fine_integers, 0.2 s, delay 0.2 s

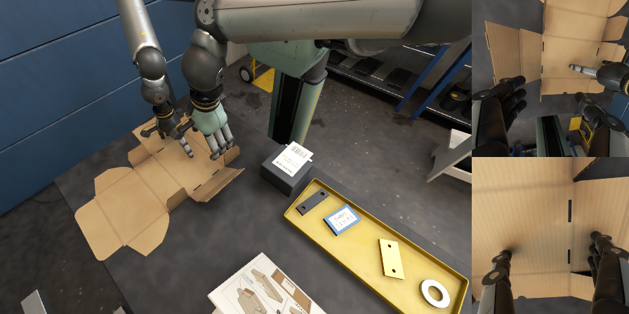R 519 -100 21, -1 0 -100, -3 -100 0, 126, tips 0 -75 145, 23 72 147, 0 72 147, -23 72 147. L 512 99 196, 0 -20 -98, -3 -98 20, 79, tips 0 49 145, 23 -48 146, 0 -48 147, -23 -48 147. Base. Camera 707 421 632, -38 -42 -82, -69 72 -5
51934,-9979,2097,31382,-480,-104,12610,0,-7468,14550,2303,7157,14717,0,7171,14702,-2303,7153,14734,51231,9858,19579,29394,-428,39,7914,0,4918,14495,2303,-4774,14636,0,-4766,14679,-2303,-4758,14658,0,0,0

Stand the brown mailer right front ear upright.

49547,-14209,6619,32195,-499,-98,10238,0,-6041,14473,2303,5766,14605,0,5773,14593,-2303,5764,14617,51370,1611,14711,31363,-566,-6,10881,0,6602,14508,2303,-6286,14651,0,-6277,14690,-2303,-6301,14673,35,28,4
